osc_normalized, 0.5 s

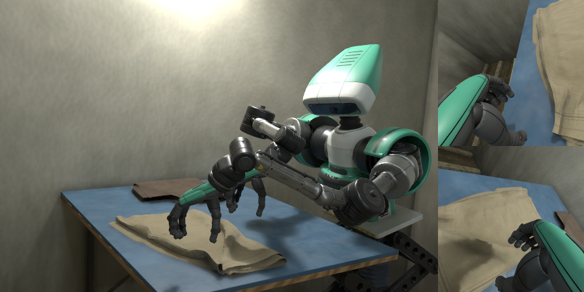R 518 119 906, -1 0 -100, 72 -70 -1, 60, tips 15 9 124, 21 85 125, 4 85 125, -13 85 121, -28 87 110. L 709 262 904, -1 1 -100, -69 72 1, 60, tips 15 -9 124, 21 -84 125, 4 -84 126, -13 -85 121, -27 -87 110. Base. Camera 1090 1229 1270, -40 -91 -15, -92 39 5

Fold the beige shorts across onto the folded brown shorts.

[0.000, 0.000, 0.000, 0.000, 0.000, 0.000, -0.25, 0.000, 0.000, 0.000, 0.000, 0.000, 0.000, 0.000, 0.000, 0.000, 0.000, 0.000, 0.000, 0.000, 0.000, 0.000, 0.000, 0.000, 0.000, 0.000, 0.000, 0.000, -0.26, 0.000, 0.000, 0.000, 0.000, 0.000, 0.000, 0.000, 0.000, 0.000, 0.000, 0.000, 0.000, 0.000, 0.000, 0.000, -0.025, 0.116, -0.105]
